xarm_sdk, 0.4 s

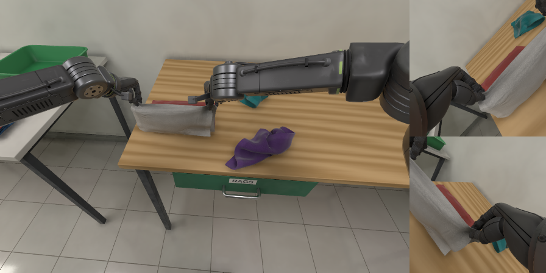R 603 24 934, 17 4 -98, 95 24 18, 1, tips 14 31 105, 18 44 106, 7 45 106, -10 38 102, -23 40 92. L 603 258 934, 17 -3 -98, -97 17 -17, 0, tips 13 -34 105, 18 -45 106, 6 -44 106, -10 -38 102, -23 -40 92. Base. Head 4 48. Camera 133 7 1313, 66 5 -75, 7 -100 0
right.set_servo_cartesian([602.9, 24.5, 934.4, 169.7, -0.1, 104.0])
right.set_gripper_position(10)
right.move_thumb(13.8, 30.9, 104.9)
right.move_index(18.0, 44.2, 106.1)
right.move_middle(6.8, 44.7, 105.8)
right.move_ring(-10.3, 38.2, 102.1)
right.move_little(-23.4, 39.6, 92.1)
left.set_servo_cartesian([603.2, 257.9, 933.7, -170.0, 0.0, -100.1])
left.set_gripper_position(0)
left.move_thumb(13.4, -34.3, 104.9)
left.move_index(18.3, -45.2, 106.4)
left.move_middle(5.8, -44.5, 106.2)
left.move_ring(-10.4, -37.9, 102.2)
left.move_little(-23.0, -39.7, 91.7)
base.move(0.0, 0.0, 0.0)
head.move(4.1, 48.1)

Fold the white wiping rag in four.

right.set_servo_cartesian([574.2, 23.4, 901.8, 166.4, 0.0, 104.1])
right.set_gripper_position(3)
right.move_thumb(19.3, 72.1, 78.3)
right.move_index(14.9, 19.4, 92.8)
right.move_middle(3.9, 31.4, 98.5)
right.move_ring(-10.2, 38.3, 102.2)
left.set_servo_cartesian([574.6, 258.5, 902.3, -166.4, -0.1, -101.2])
left.move_thumb(19.2, -75.0, 77.7)
left.move_index(15.4, -18.8, 92.3)
left.move_middle(3.9, -31.2, 98.5)
left.move_ring(-10.4, -38.5, 102.1)
left.move_little(-22.7, -40.4, 91.6)
base.move(0.2, 0.0, 0.0)
head.move(4.1, 48.2)
